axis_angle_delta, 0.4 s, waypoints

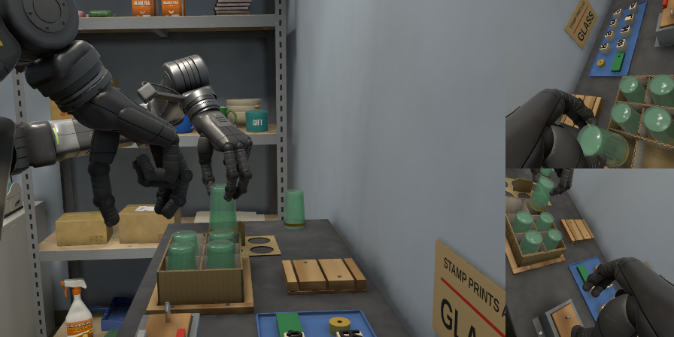R 437 -247 194, 0 0 -100, 81 59 0, 47, tips 15 16 124, 24 78 126, 6 78 126, -10 40 66, -21 39 60. L 517 65 148, 0 0 -100, -71 70 0, 35, tips 15 -21 124, 23 -70 125, 6 -71 125, -10 -43 56, -22 -42 50. Base. Camera 552 -802 328, 2 99 -16, 100 -3 -2

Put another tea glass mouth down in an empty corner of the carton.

right rotation: 0.34 0.03 0.94 0.1; gripper: 4.7; thumb: 0.0 0.0 0.0; index: 0.0 0.0 0.0; middle: 0.0 0.0 0.0; ring: 0.0 0.0 -0.1; little: 0.0 0.0 0.0
left position: 0.0 -0.1 -3.5; rotation: -0.93 0.14 0.34 0.7; gripper: 2.0; thumb: 0.1 -1.7 -0.4; index: -0.1 0.7 -0.1; middle: 0.0 0.8 -0.2; ring: 0.0 0.0 0.0; little: 0.0 0.0 0.0
base: 0.0 0.0 0.0
